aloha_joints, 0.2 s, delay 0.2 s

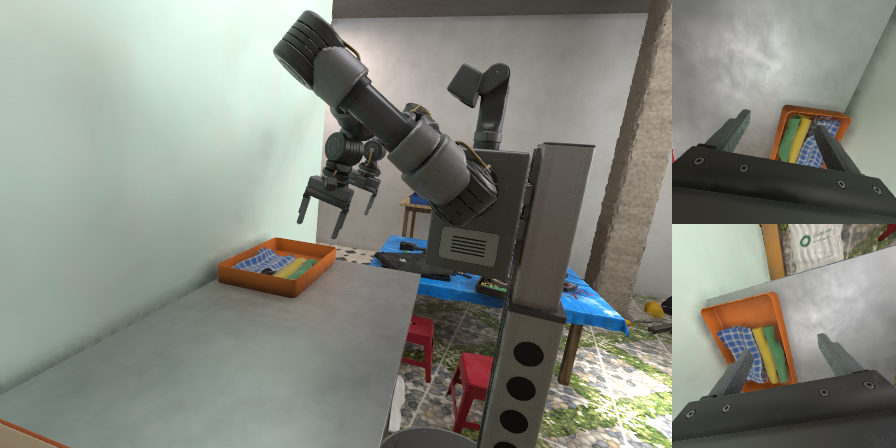R joints 126 33 -109 130 -71 8 89, 464 -206 241, 26 3 -97, -96 -13 -26, 90. L joints 131 23 -110 139 -68 10 121, 414 170 241, 26 3 -97, 96 12 26, 90. Torso joints 676. Base. Camera 4 984 452, 39 -89 -21, -90 -42 8
[2.282, 0.393, -1.911, 2.424, -1.189, 0.170, 2.111, 0.82, 2.199, 0.576, -1.906, 2.276, -1.240, 0.145, 1.550, 0.82, 0.676, 0.000, 0.000, 0.000]

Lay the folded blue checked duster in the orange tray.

done
